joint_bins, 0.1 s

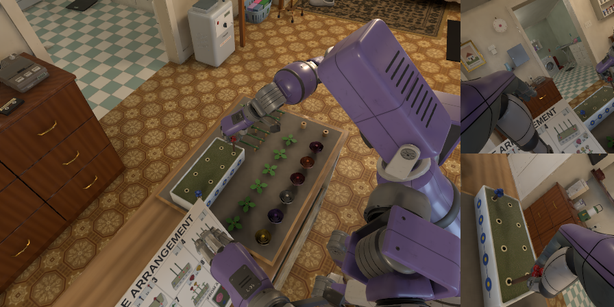R joints 121 40 -83 111 58 -68 31, 570 -63 141, 21 -16 -96, 76 65 6, 1, tips 15 33 124, 17 54 125, 6 44 67, -10 42 59. L joints 136 117 -59 127 123 -62 -2, 343 350 352, 40 -26 -88, -83 29 -47, 96, tips 15 12 123, 21 -106 124, 4 -106 125, -13 -107 122. Torso joints 338. Base. Camera 223 503 909, 33 -52 -78, -88 -46 -7

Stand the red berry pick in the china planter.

126 128 128 125 130 130 127 0 128 128 128 128 128 128 128 128 128 128 128 128 128 128 128 128 128 128 128 255 128 128 128 128 128 128 128 128 128 128 128 128 128 128 128 128
